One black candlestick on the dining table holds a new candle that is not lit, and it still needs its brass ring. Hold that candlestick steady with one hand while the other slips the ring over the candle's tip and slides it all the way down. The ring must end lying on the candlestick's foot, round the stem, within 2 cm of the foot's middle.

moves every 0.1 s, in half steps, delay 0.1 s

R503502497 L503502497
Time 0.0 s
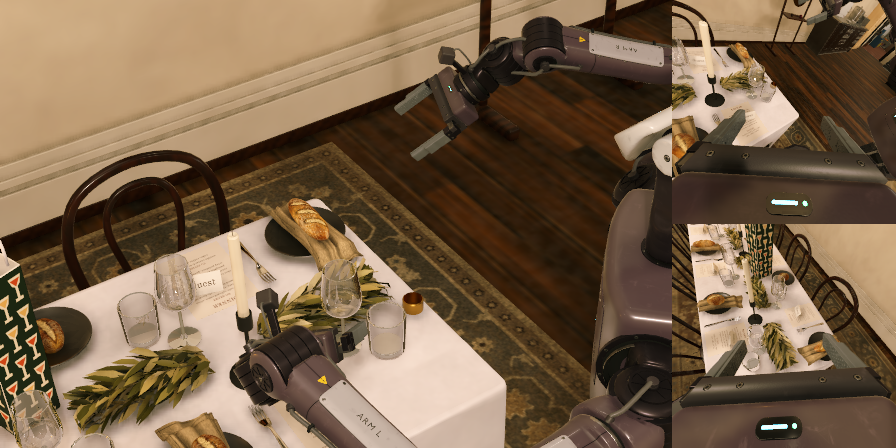C538 R517783665421561497481481596110e646756658 L481789545532548582593470481110e522770442

R499514496499502501500
R489534494499506501500
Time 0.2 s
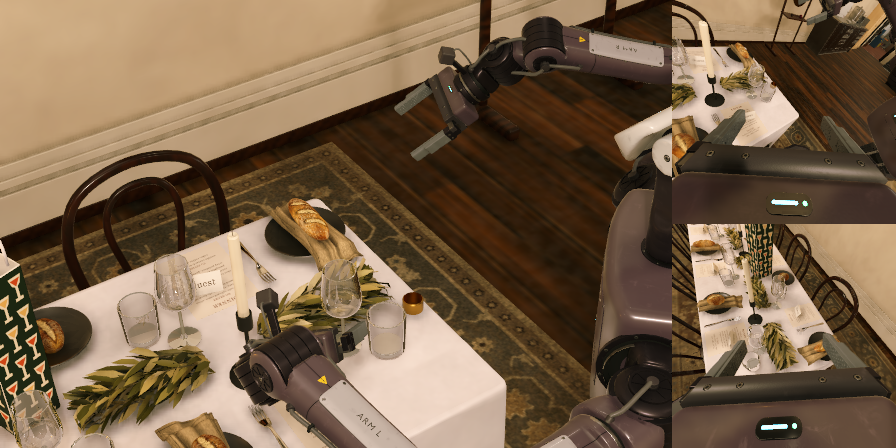C538 R517784665421561497482482597110e646756658 L481789545532548582593469481110e522770442

R476558489498510504500
R466578480497516506500
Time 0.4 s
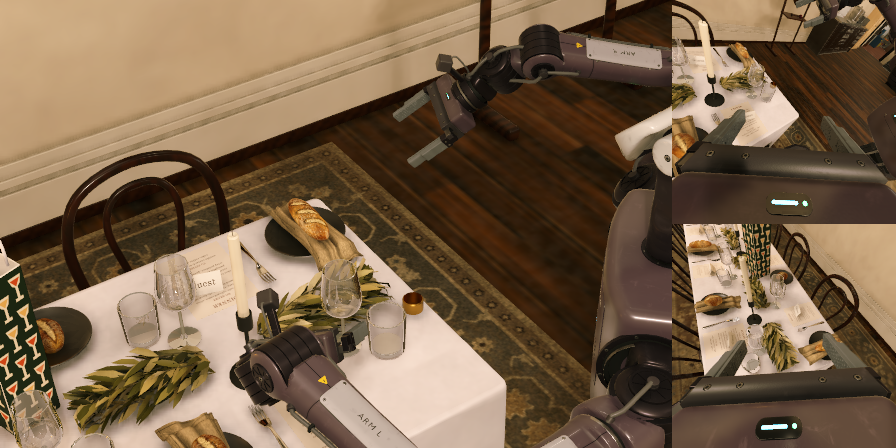C538 R514790664420560499485482597110e645757659 L481789545532548582593469481110e522770442

R456584472494520505500
R449580462494520505494 L501500499
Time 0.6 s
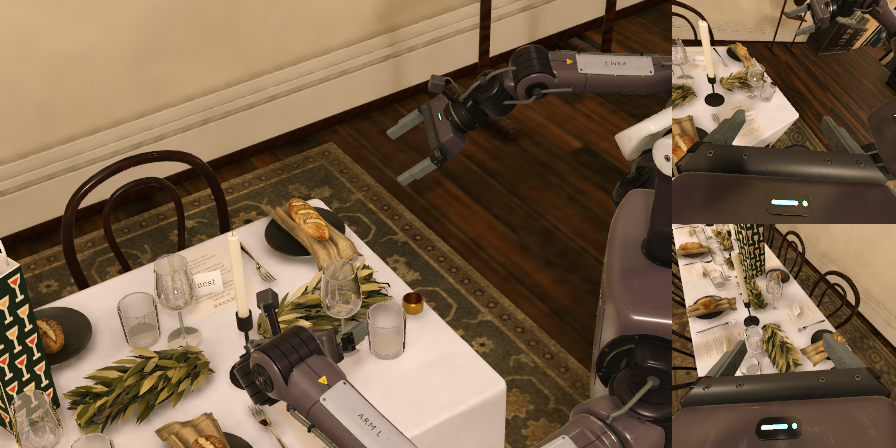C538 R509799662419559504493484598110e641760662 L481789545532548582593469481110e522770442

R444572454495520507500
R440564449495520507493
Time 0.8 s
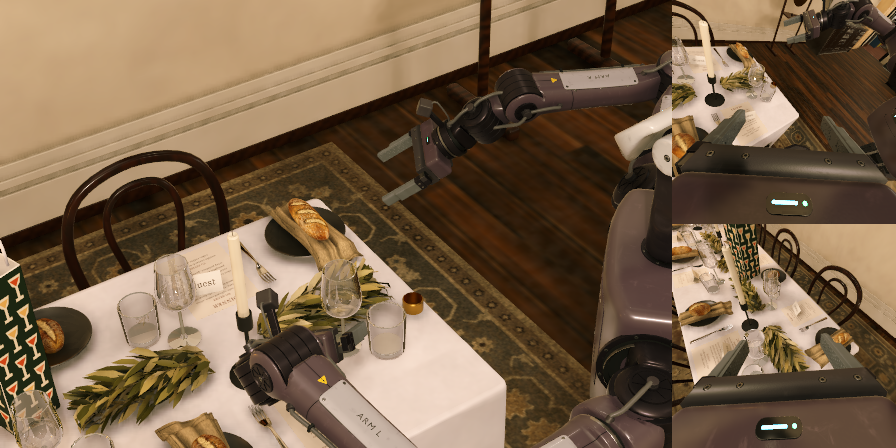C538 R503807657418557509501486599104e634765665 L481789545532548582593469481110e522769443

R437556443494520505500
R435550440494520505494
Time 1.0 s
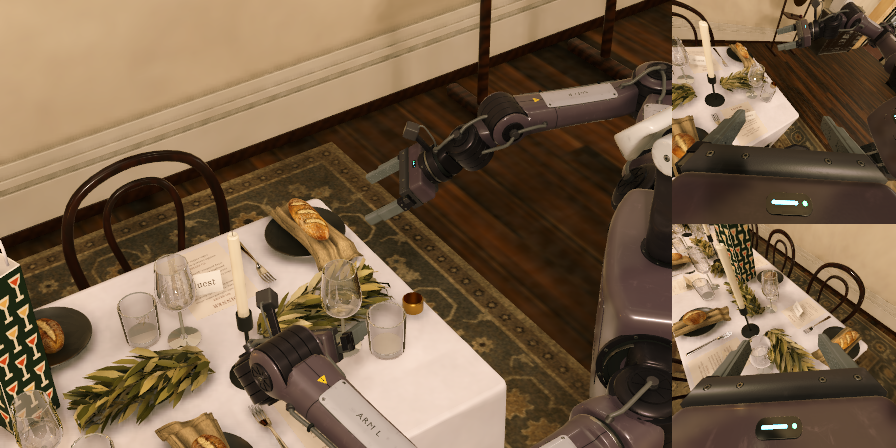C538 R496814651418556514509488599097e624775668 L481789545532548582593469481110e522769443

R432542437497520506500
R432540435497518506494
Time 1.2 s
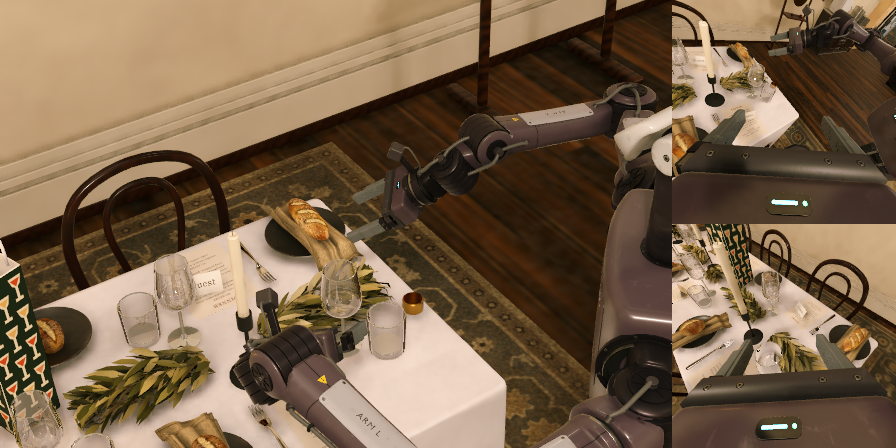C538 R486819642418554520518491598086e612786668 L481789545532548582593469481110e522769442

R432538435495518507500e394578472
R432538435495518507493e398564466
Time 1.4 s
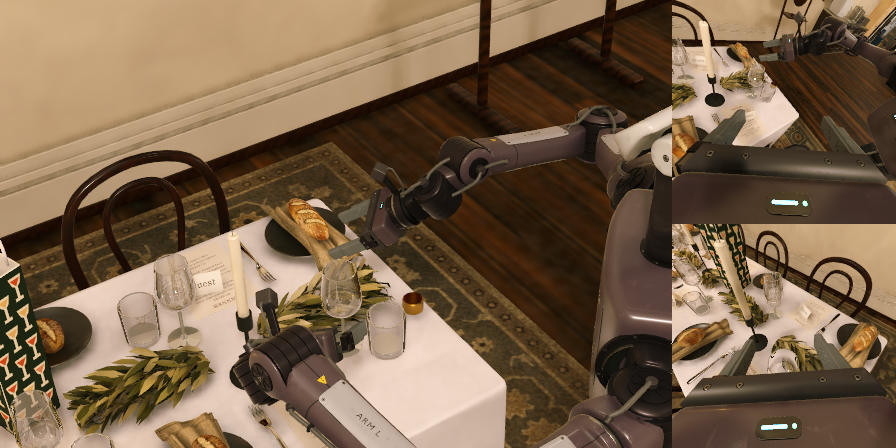C538 R480823637419553523523493597085e601795666 L481789545532548582593469481110e522769442

R432540435496516504500
R433546439496514504493
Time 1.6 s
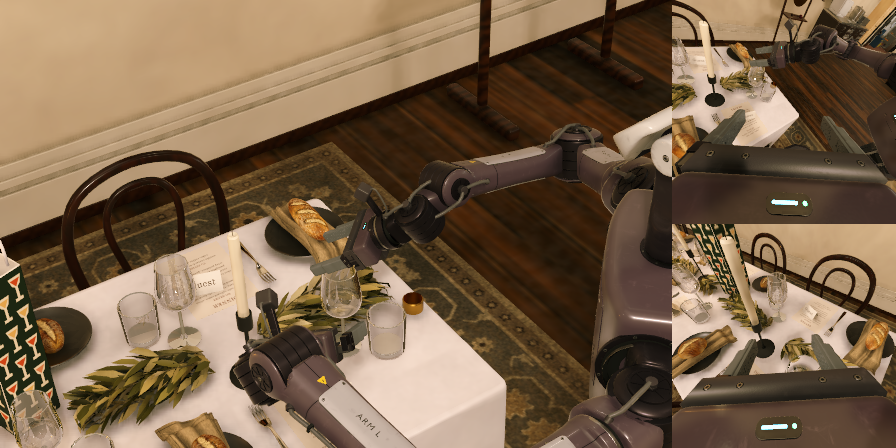C538 R470828628420552528530495595072e591801661 L481789545532548582593469481110e522769442

R433554445497514506500
R437562452497514506494
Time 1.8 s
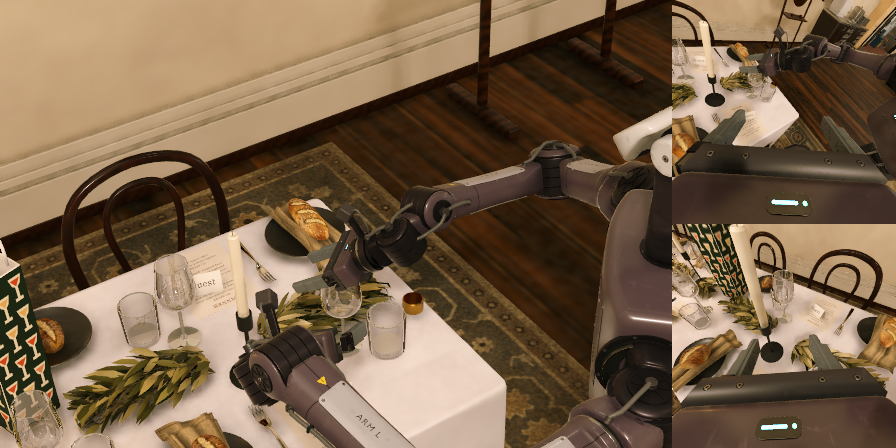C538 R463835622420551532536497593066e582805656 L481789545532548582593469481110e522769442

R442572461497512506500
R449582474498510504500
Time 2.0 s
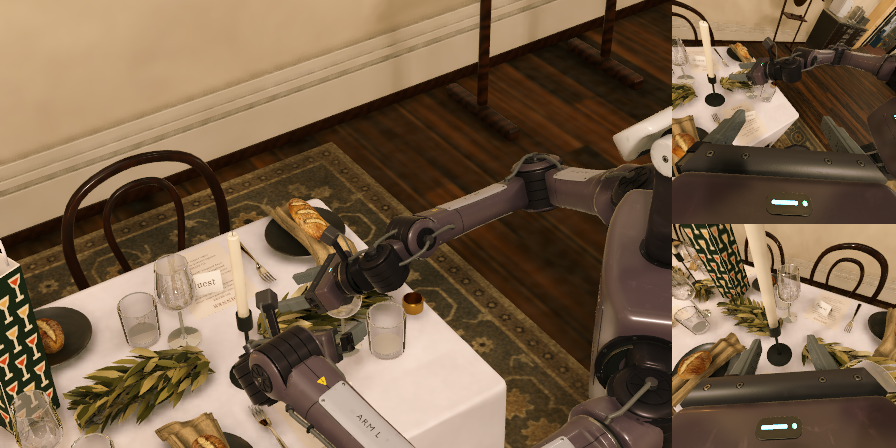C538 R457843618421551535540498592065e575806652 L481789545532548582593469481110e522769442

R459590488497506503500
R469594499497504503500
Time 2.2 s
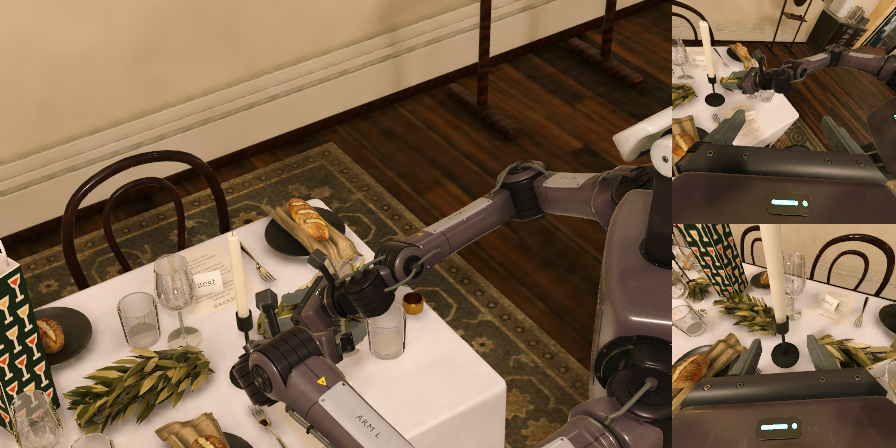C538 R453850617422551536542499591065e570807647 L481789545532548582593469481110e522769442

R478580506
R488558511500502503500
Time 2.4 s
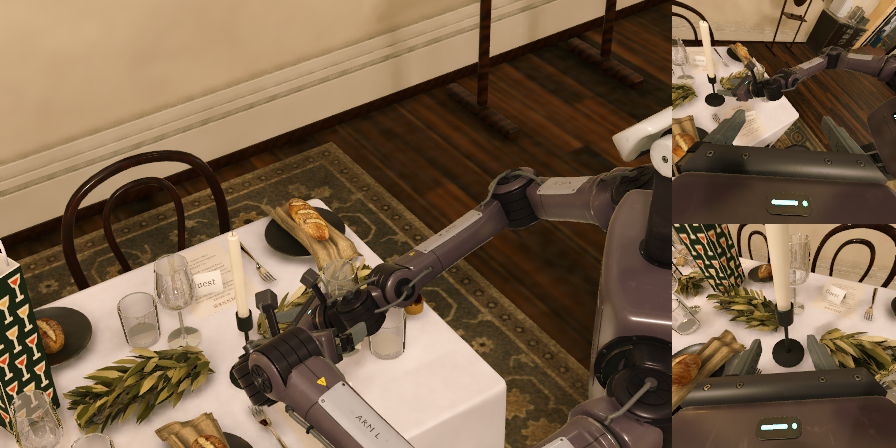C538 R450861618422550537543500590065e567808644 L481789545532548582593469481110e522770442

R495536510
R501520504
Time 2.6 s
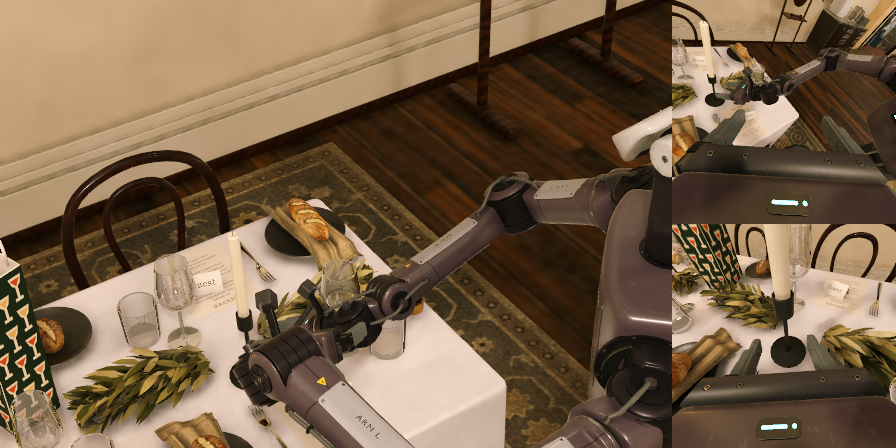C538 R449864618422550538544500590065e566809643 L481789545532548582593469481110e522770442

R503508503
hold
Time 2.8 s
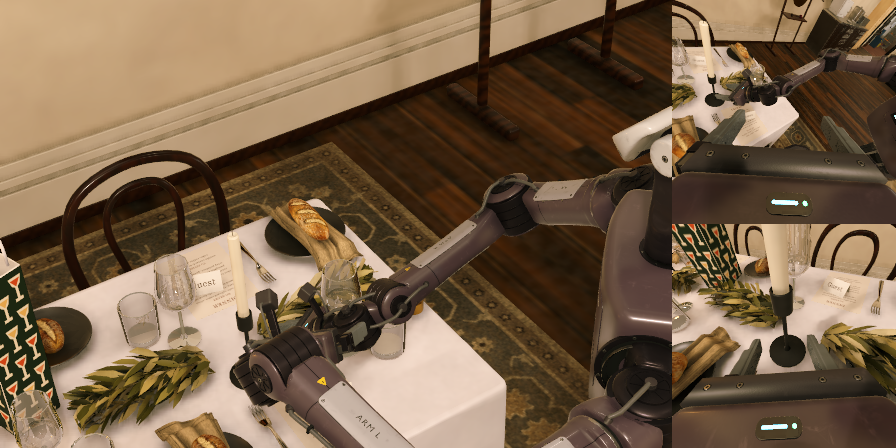C538 R449865618422550538543500590065e566809643 L481789545532548582593469481110e522770442

hold
hold
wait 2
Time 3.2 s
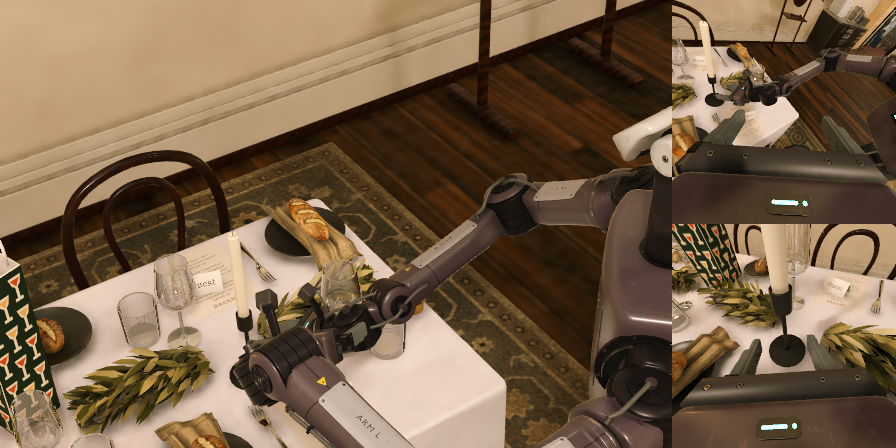C538 R449865619422550538543500590065e566809643 L481789545532548582593469481110e522770442

hold
hold
R503502500
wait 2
R501502501500500500493
R490506507
R475512514500500500485
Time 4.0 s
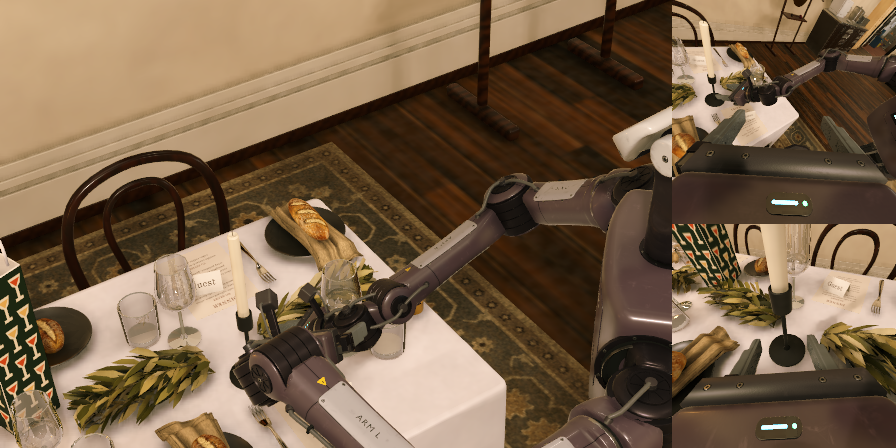C538 R448865619422550538543500590065e566810642 L481789545532548582593469481110e522770442

R461518522
R455522525500500500488
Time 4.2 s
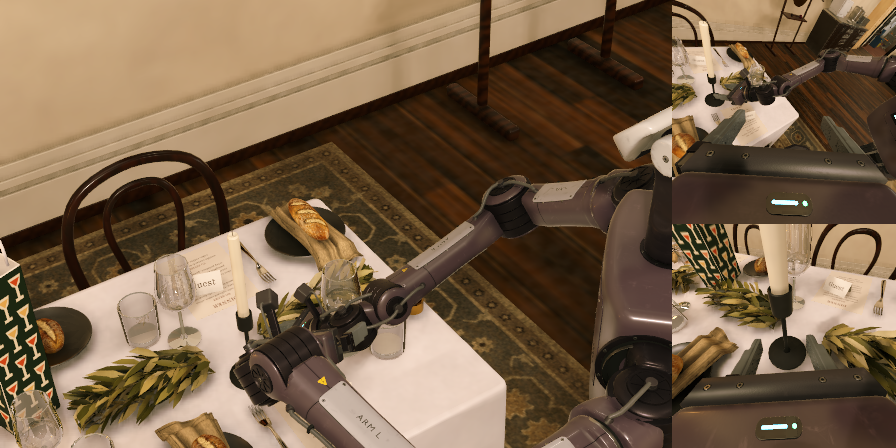C538 R444867622422550538543500590050e563810640 L481789545532548582593469481110e522770442

R461520522
R472514517
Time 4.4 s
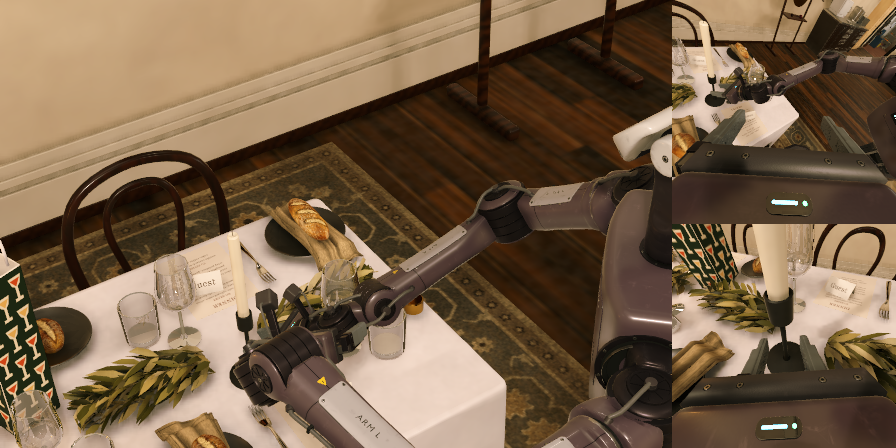C538 R439870624422550538544500590044e560810636 L481789545532548582593469481110e522770442

R485506511
R496502504
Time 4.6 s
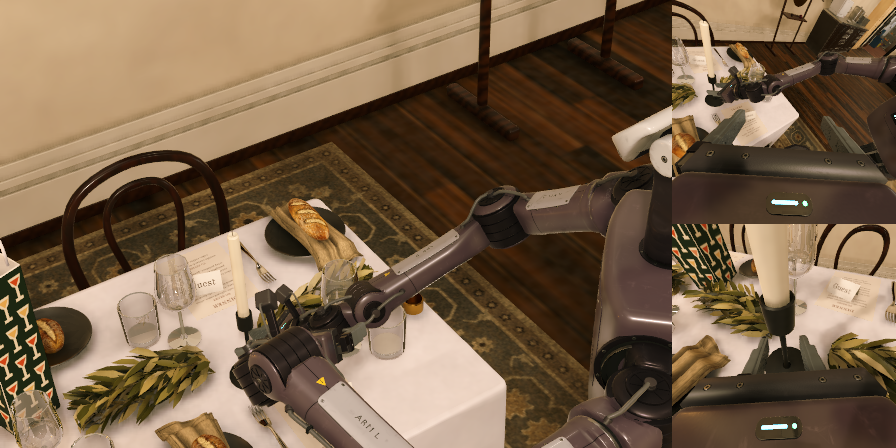C538 R437871625422550538544500590044e559810635 L481789545532548582593469481110e522770442

R500502503
hold
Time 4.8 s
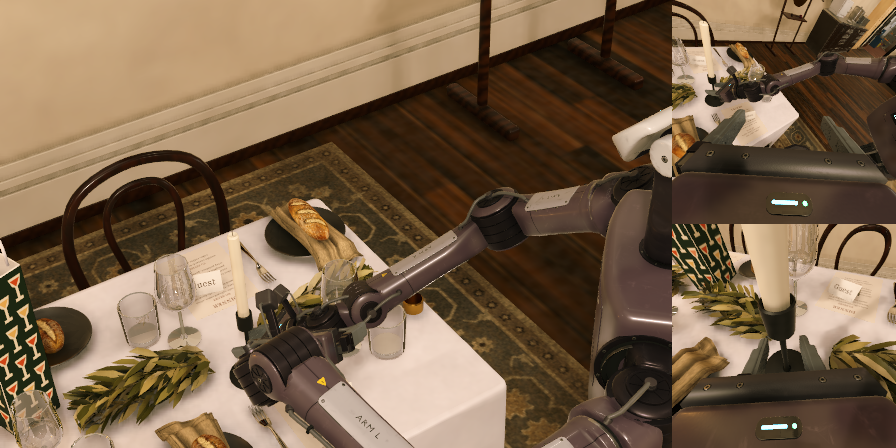C538 R437871625422550538543500590044e559811634 L481789545532548582593469481110e522770442

hold
hold
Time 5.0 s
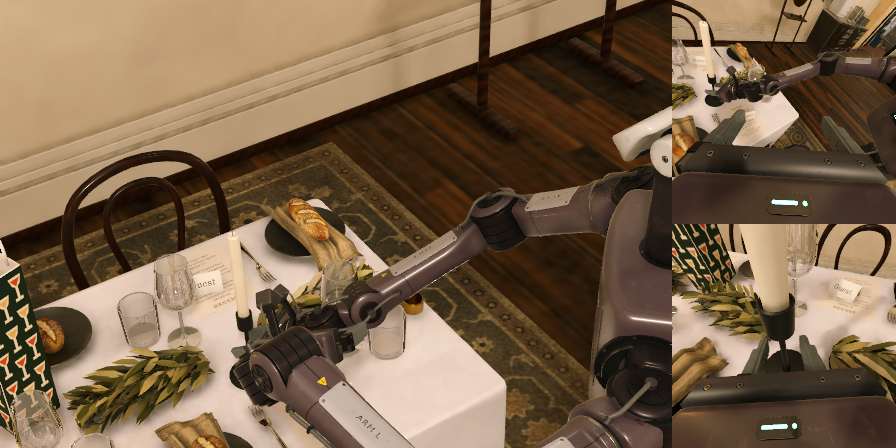C538 R436871625422550538543500590044e559811634 L481789545532548582593469481110e522770442

R503500500500500500460
R503500500500500500460
R503500500500500500460
hold
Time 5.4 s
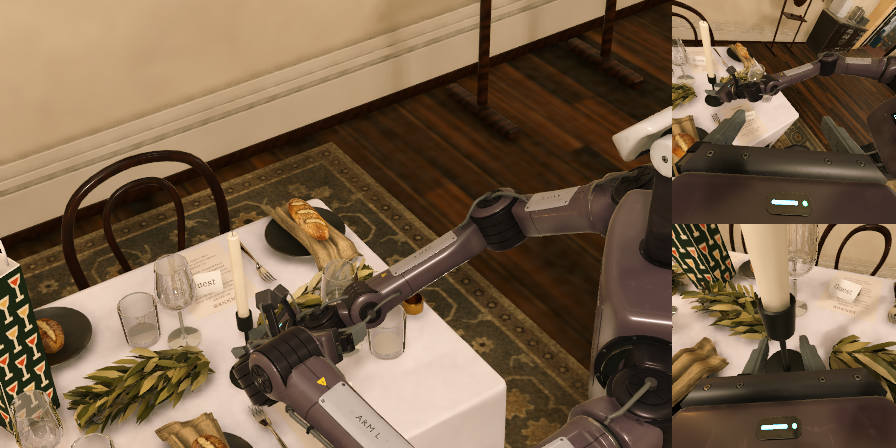C538 R437871625422550538543500590028e559811634 L481789545532548582593469481110e522770442

R501500501500500500472
hold
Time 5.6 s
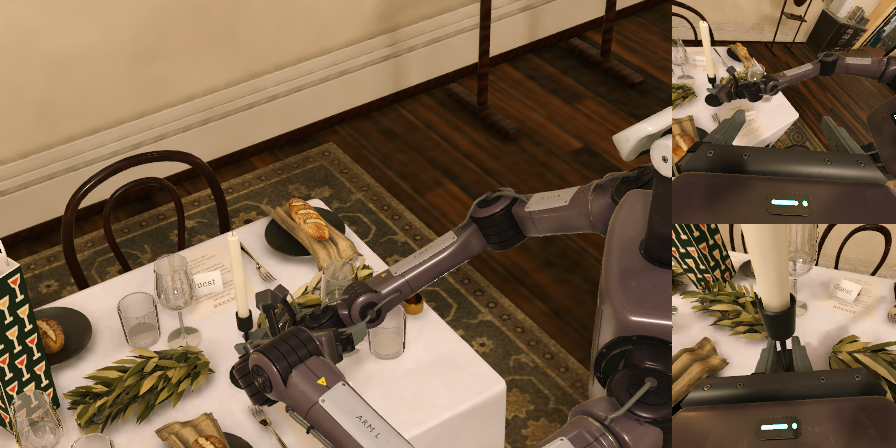C538 R437871625422550538543500590009e559810634 L481789545532548582593469481110e522770442

hold
hold
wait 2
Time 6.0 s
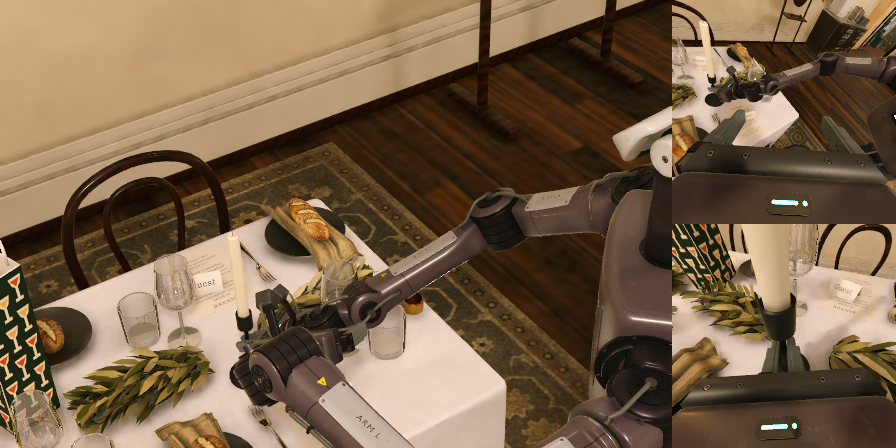C538 R436871625422550538543500590008e559810634 L481789545532548582593469481110e522770442

hold
R503500500
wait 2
R503490500500498500500 L501510507500498494500
R503478497499496501500 L497522514501496486500
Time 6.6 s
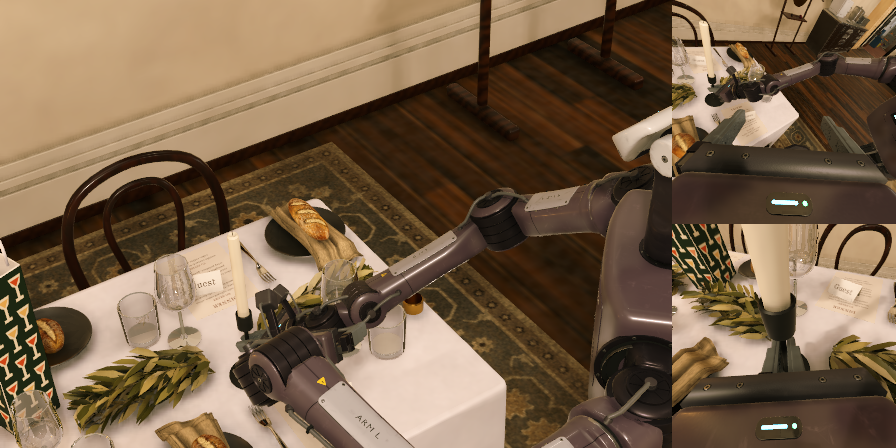C538 R437870625422550537542500591008e559810635 L481791546533546582592466482110e522770443

R502462496499492501500 L491534519501492477500
R505454490500486500500 L488540522501490472500
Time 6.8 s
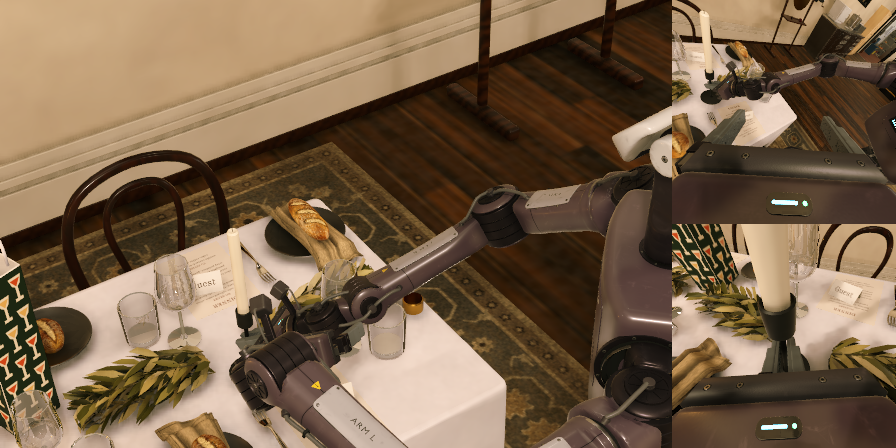C538 R437865625420550534539500592008e560809637 L479795548535543583589458485110e521772444

R508450485500478500500 L488542525500490467500
R508450479499474501500 L488542525502490466497
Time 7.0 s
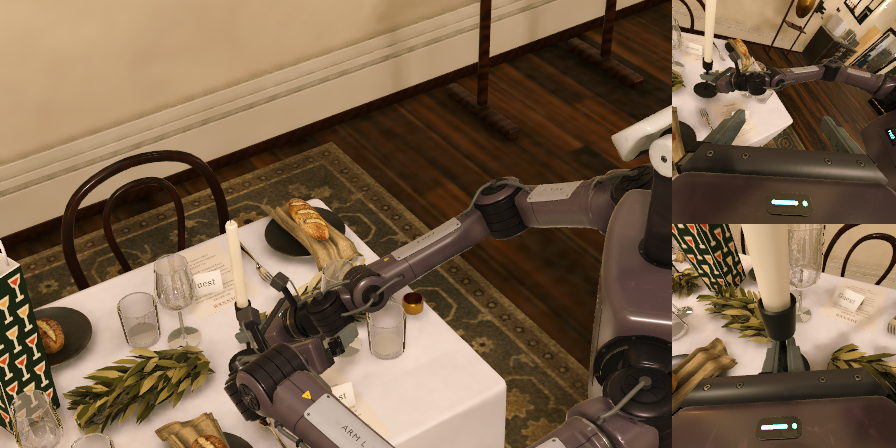C538 R437861623419551528533500594008e562807641 L478798550536539584585449487110e519776447

R510450478500470503500 L486544523502490466500
R513448472501466501500 L483544520502488466486
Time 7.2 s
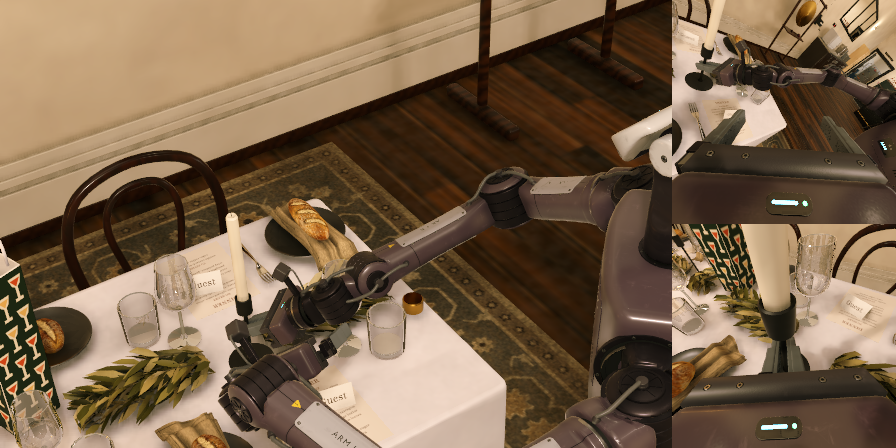C538 R438856620416550519522500597008e565804645 L476803553538534586578438490110e517780450

R517448468500466500500 L483542520500488467500
R520444466500466500500 L483542520500488467482
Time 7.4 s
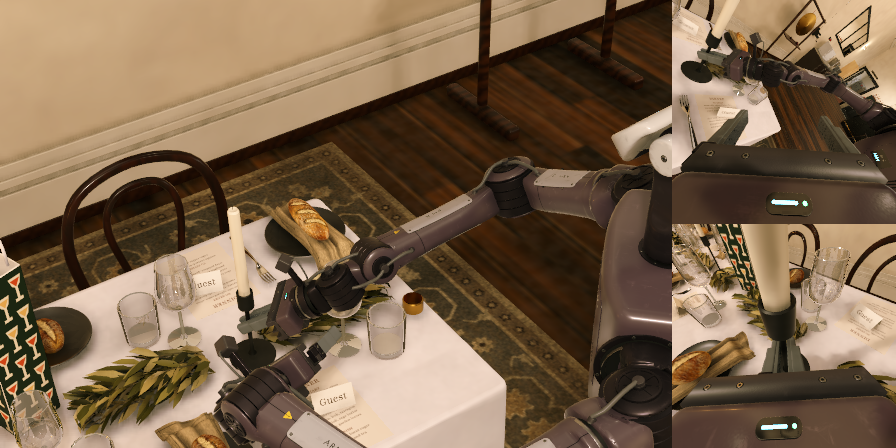C538 R439850617414550508509500600008e567801649 L473808555538529588570429493096e516783453

R521444464500466500500 L482540522502490466500
R523442463500466500500 L482538522502490466489
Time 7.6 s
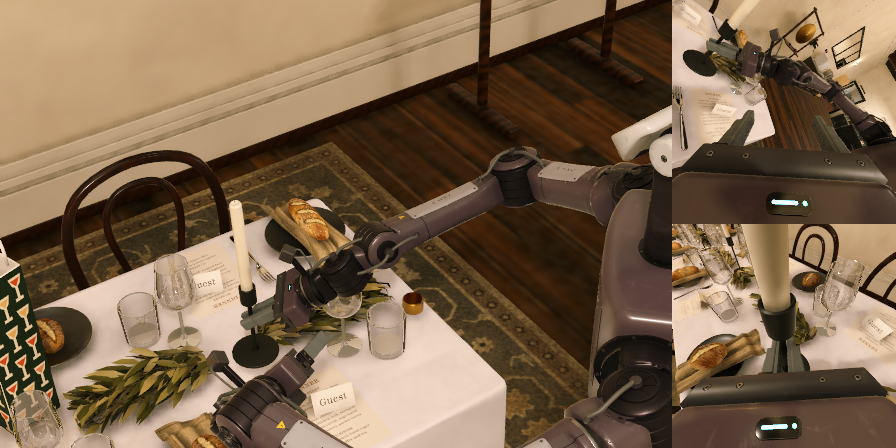C538 R442843612414551494493500600008e570798652 L470813558538522590558418495077e515787457

R526440463499468501500 L483536523500488467500
R529436463499470501500 L483536523500488467487
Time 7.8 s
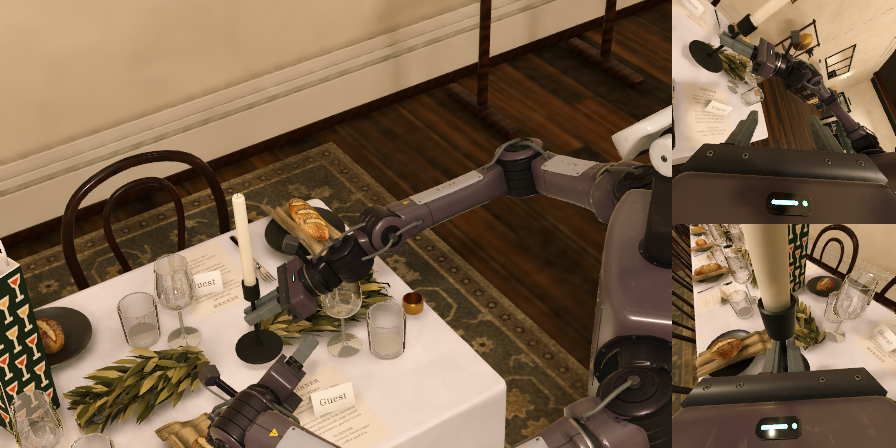C538 R445836608415550484481501598008e572795655 L468817561537517591547412498067e515790460

R532434460500472500500 L479534525502488466500
R530430459501476501500 L479532527502488466487
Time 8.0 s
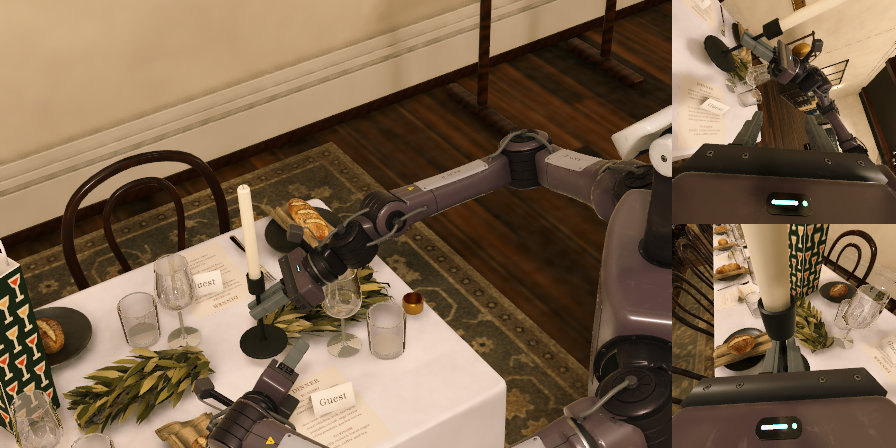C538 R448829604417551475471500596008e573792656 L465821564535512593535406499054e514793465

R533432459500478500500 L479530530502490466500
R536432459499478501500 L476528533500490467494
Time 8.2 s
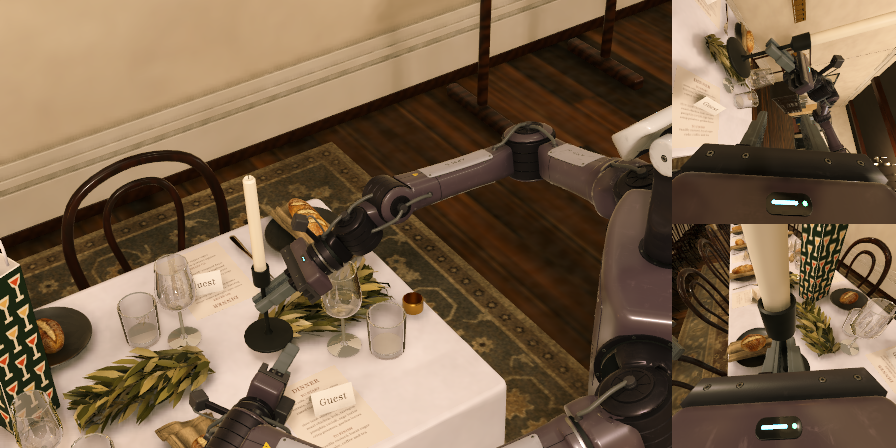C538 R452821599420550468463500593008e574790658 L463824567533507594522402500043e513796470

R534434463499478501500 L477524537501488469500
R533444465500478500500 L480520537501490472500
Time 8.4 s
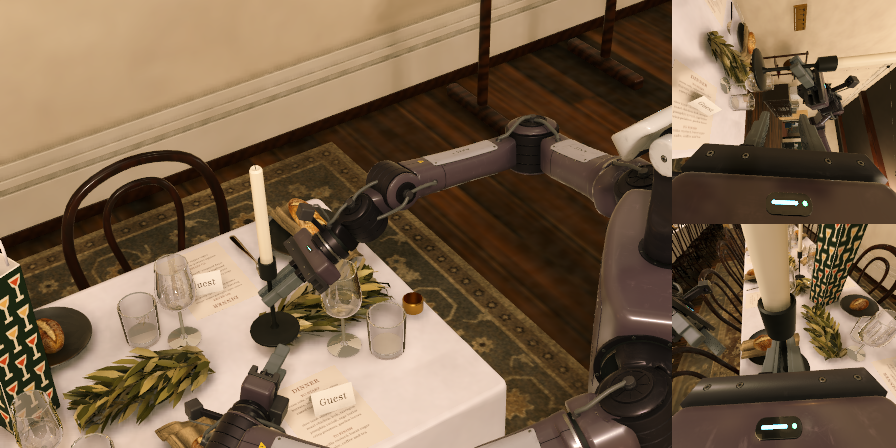C538 R455815596423550461456500590008e575787659 L460826571529503596510401500042e513797476

R525456471500484500500 L483514529500492479500
R518472481500488500500 L488506519501494486500
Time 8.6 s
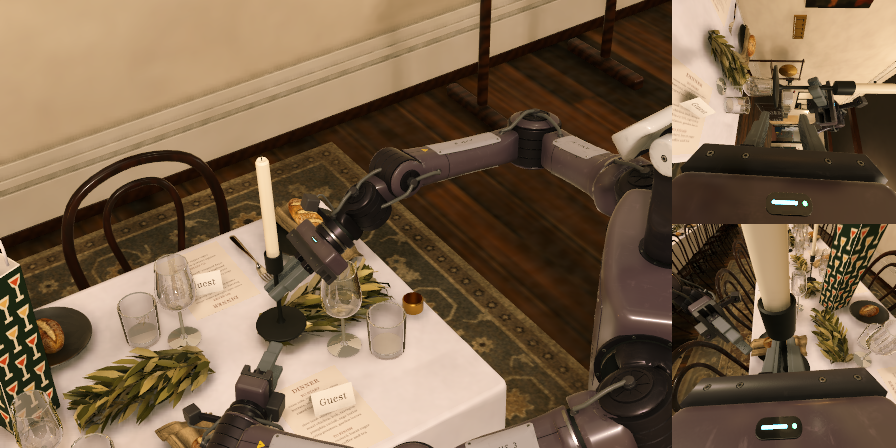C538 R458811593425551457451501587008e575785659 L457827574527501596503400500042e512798482

R510486488 L495504510500496492500
R505492493 L501502504
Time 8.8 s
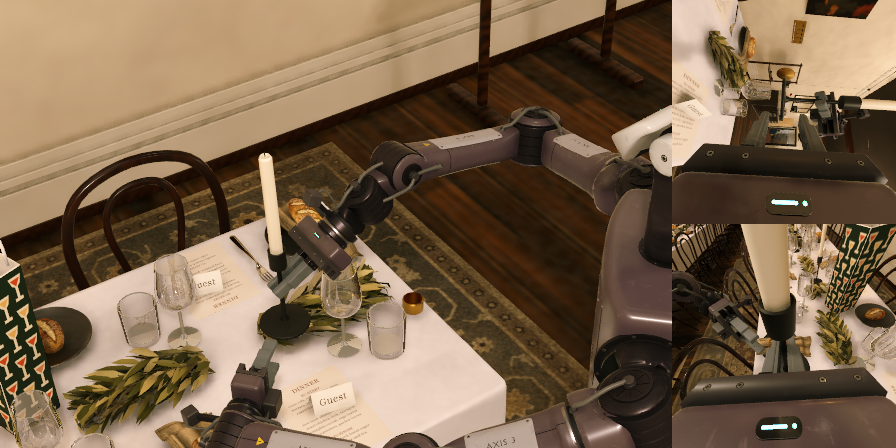C538 R458810592426551456449501586008e575784660 L457828576526500597500400500042e512798484

R504496496500498503500
L506500497500500500500
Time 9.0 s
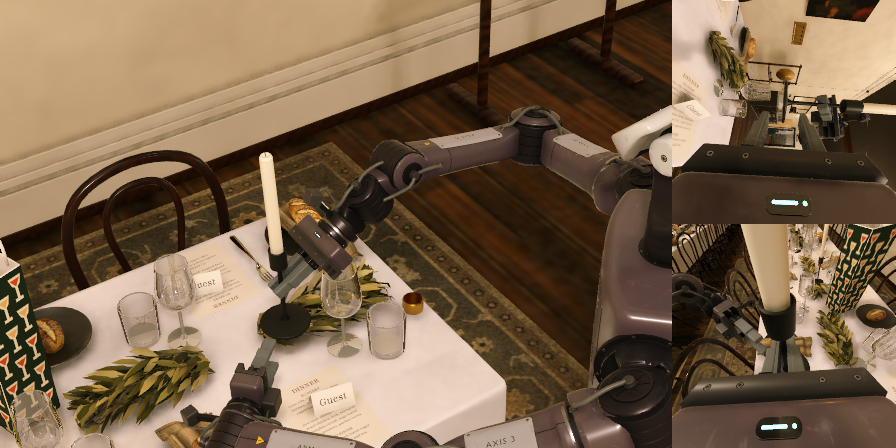C538 R459809592426550455449500586008e576784660 L457828576526500597500400500042e512798485

R503500500500500500500
hold
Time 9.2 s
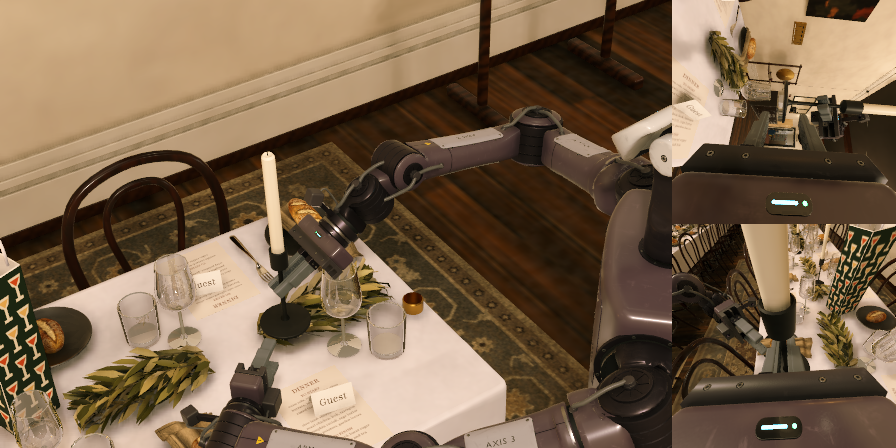C538 R459809592426550456449500586008e576784660 L457828576526500596500400500042e512798485

hold
hold
hold
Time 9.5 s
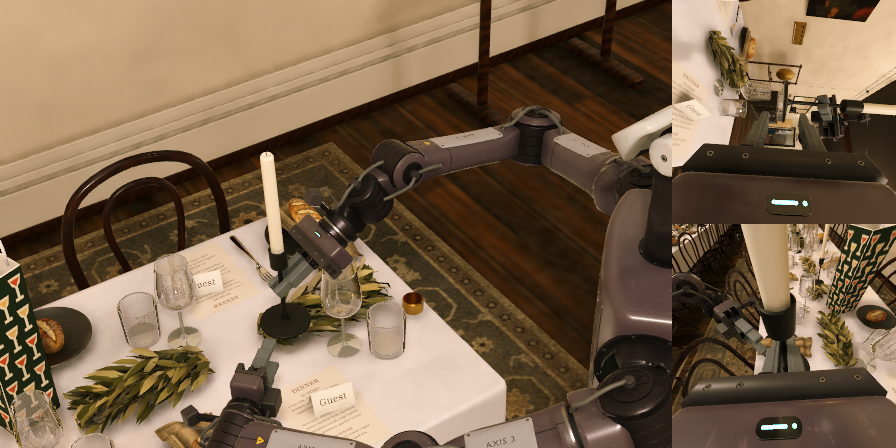C538 R458809592426550456449500586008e576784660 L457828576526500596500400500042e512798485

R503498497
L509498498
R503500494 L510498496
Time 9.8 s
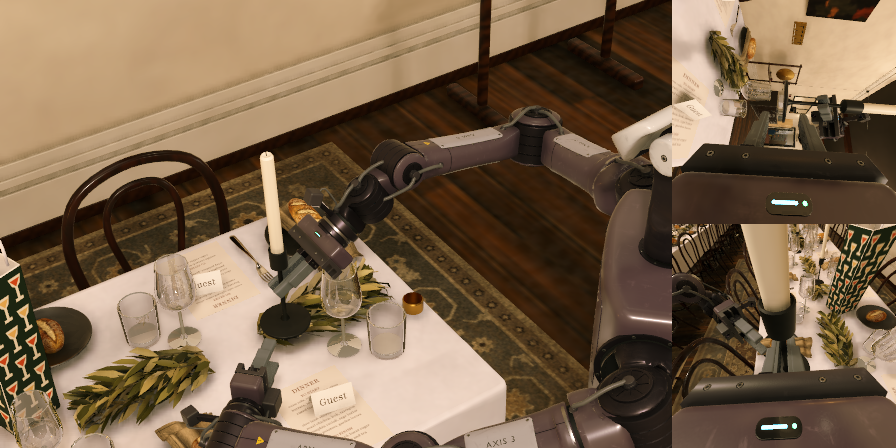C538 R458809592426550456449500586008e576784660 L457828576526500596500400500042e512798484

hold
R503500497
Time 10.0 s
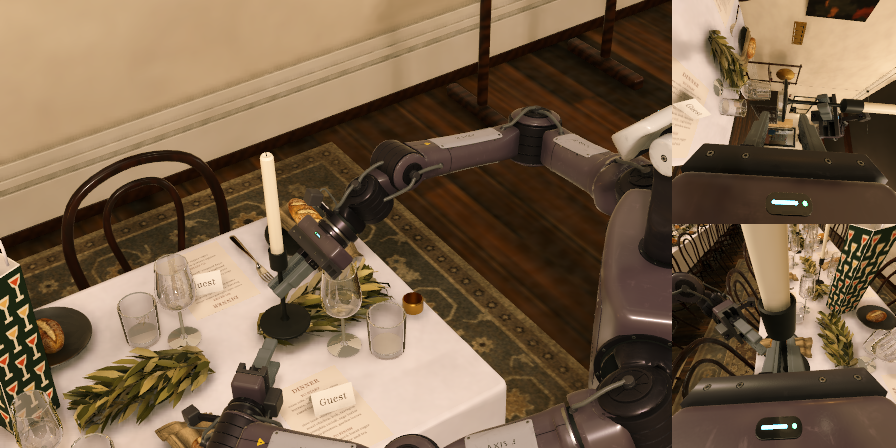C538 R458810591426550455449500586008e575784659 L457828575526500597500400500042e513799483

R503498500
hold
L507500505500500500495
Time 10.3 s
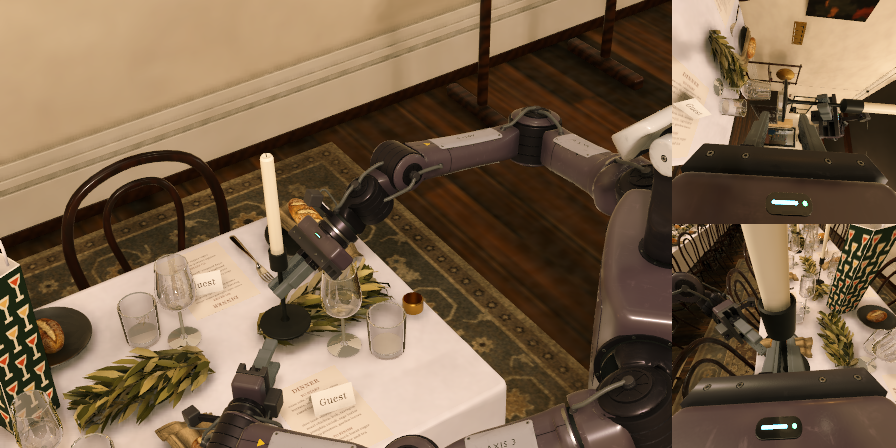C538 R459809592426550456449500586008e575784660 L457828575526500597500400500042e513799483

L511500517
L511500530500500500487
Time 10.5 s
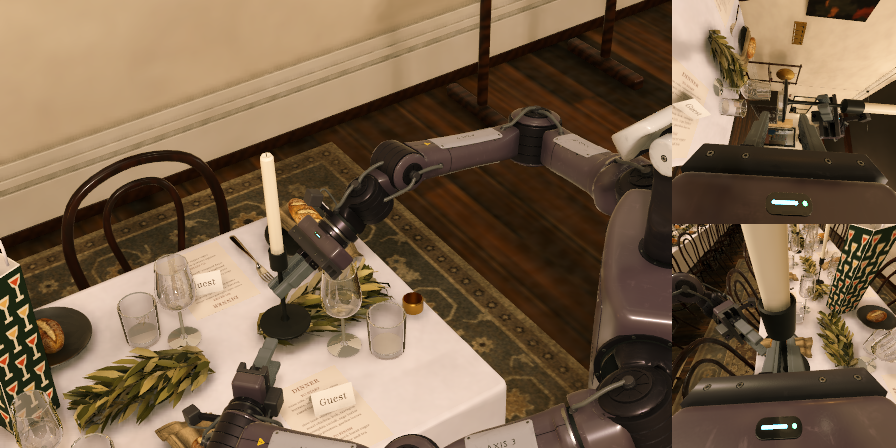C538 R459809592426550456449500586008e575784660 L458828577526500596500400500042e513799484

L514500539
L514498539500500500486e501496537
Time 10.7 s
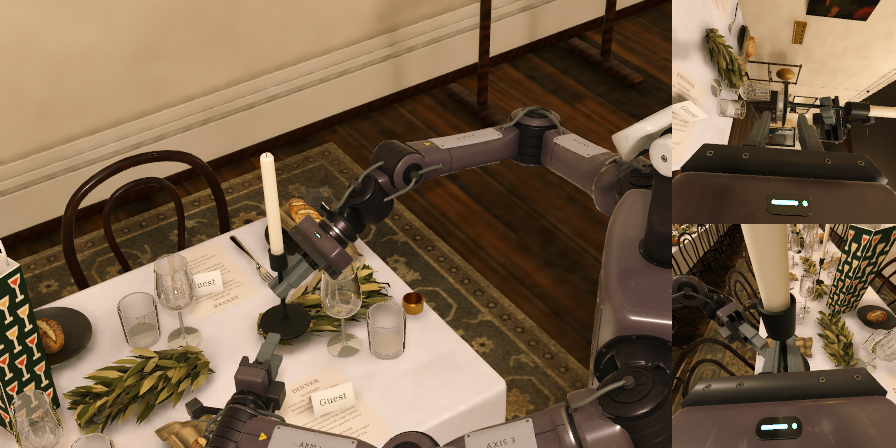C538 R459809592426550456449500586008e575784660 L459828582526500596500400500029e513799487

L514498533e501496534
L510498523
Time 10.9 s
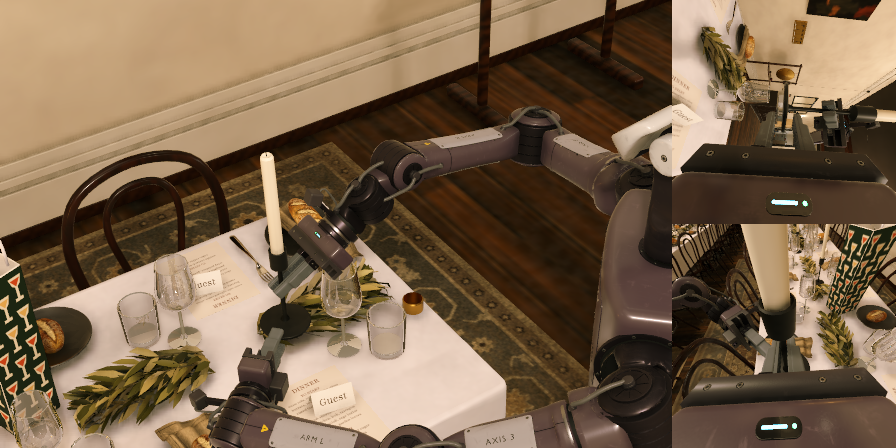C538 R459809592426550456449500586008e575784660 L460828586527500596500400500024e513799490

hold
hold
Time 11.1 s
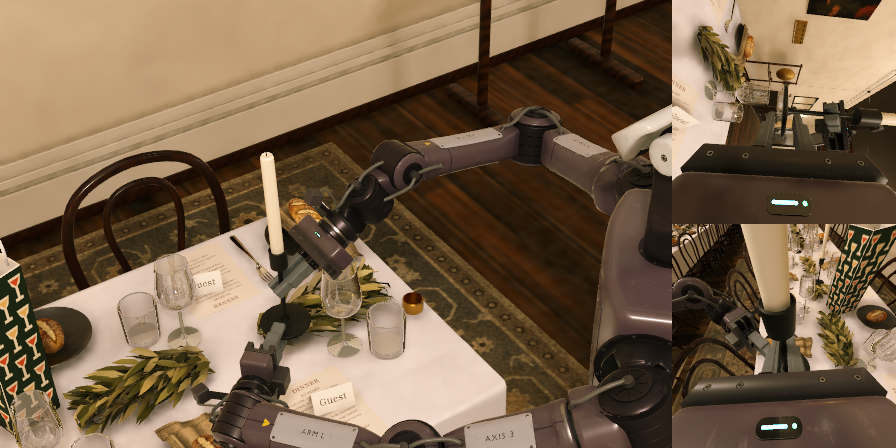C538 R459809592426550456449500586008e575784660 L460828587527500596500400500024e513799491

L504500496500500500476
hold
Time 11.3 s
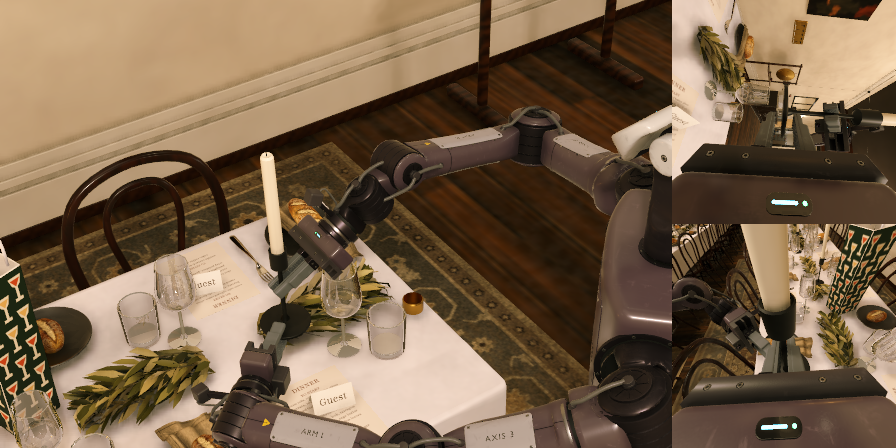C538 R459810592426550456449500586008e575784660 L460828587527500596500400500006e513799491

hold
hold
